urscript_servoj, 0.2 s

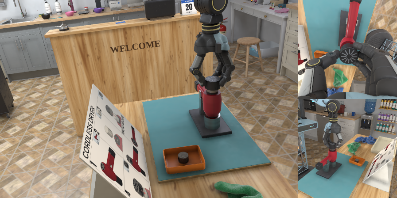R joints 52 46 64 103 -46 63 -165, 700 -85 230, -1 0 -100, -97 -25 1, 50, tips 0 -33 175, 30 24 176, 0 40 179, -30 28 177. Torso joints 575. Camera 861 810 634, 8 -88 -46, -99 -3 -10
servoj([0.9017, 0.7951, 1.1217, 1.7949, -0.8020, 1.1078, -2.8839])
rq_move(172)
set_thumb([0.000, -0.033, 0.175])
set_index([0.030, 0.024, 0.176])
set_middle([0.000, 0.040, 0.179])
set_ring([-0.030, 0.028, 0.177])
set_torso([0.575])

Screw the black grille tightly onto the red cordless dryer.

servoj([0.8996, 0.7993, 1.1158, 1.7988, -0.8078, 1.0997, -2.8809])
rq_move(197)
set_thumb([0.000, -0.013, 0.169])
set_index([0.030, 0.021, 0.175])
set_middle([0.000, 0.016, 0.173])
set_ring([-0.030, 0.021, 0.175])
